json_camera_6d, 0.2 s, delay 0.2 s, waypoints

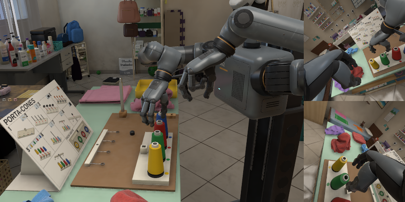R 16 61 981, 3 93 37, -64 30 -71, 56, tips 17 11 123, 27 83 125, 6 83 125, -13 41 67. L 132 -20 799, 3 93 37, 100 -6 7, 34, tips 17 -21 124, 26 -72 124, 6 -73 125, -13 -40 66. Camera 623, -3 -93 -37
{"right": {"position": [0.016, 0.061, 0.981], "rotation": [0.765, 0.215, -0.607, -0.644, 0.297, -0.705], "gripper": 0.056, "thumb": [0.017, 0.011, 0.123], "index": [0.027, 0.083, 0.125], "middle": [0.006, 0.083, 0.125], "ring": [-0.013, 0.041, 0.067]}, "left": {"position": [0.132, -0.020, 0.799], "rotation": [-0.083, -0.371, 0.925, 0.996, -0.059, 0.066], "gripper": 0.034, "thumb": [0.017, -0.021, 0.124], "index": [0.026, -0.072, 0.124], "middle": [0.006, -0.073, 0.125], "ring": [-0.013, -0.040, 0.066]}}

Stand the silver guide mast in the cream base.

{"right": {"position": [0.016, 0.062, 0.982], "rotation": [0.764, 0.214, -0.608, -0.644, 0.297, -0.705], "gripper": 0.056, "thumb": [0.017, 0.011, 0.123], "index": [0.027, 0.084, 0.125], "middle": [0.006, 0.084, 0.125], "ring": [-0.013, 0.041, 0.067]}, "left": {"position": [0.132, -0.020, 0.800], "rotation": [-0.072, -0.365, 0.928, 0.997, -0.057, 0.055], "gripper": 0.034, "thumb": [0.017, -0.021, 0.124], "index": [0.026, -0.072, 0.124], "middle": [0.006, -0.073, 0.125], "ring": [-0.013, -0.041, 0.066]}}
